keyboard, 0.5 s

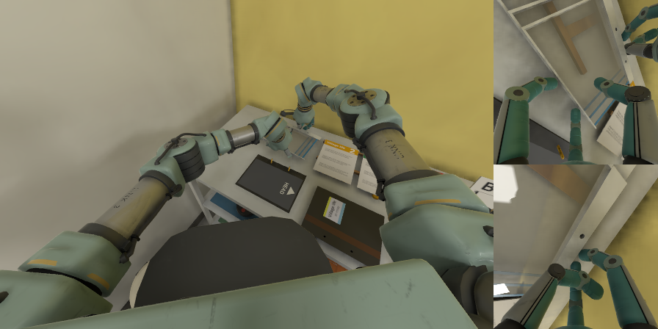R 275 529 659, 22 94 26, 59 -34 73, 21, tips 0 28 100, 12 7 147, -12 7 147. L 164 515 519, 37 81 46, 51 -59 63, 64, tips 0 40 146, 34 -20 146, -35 -20 147. Base. Head -8 51. Camera 1337, 0 78 63, 100 0 0

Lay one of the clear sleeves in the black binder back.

R> a4 s6 thumb 0 1 1 L> d3 w4
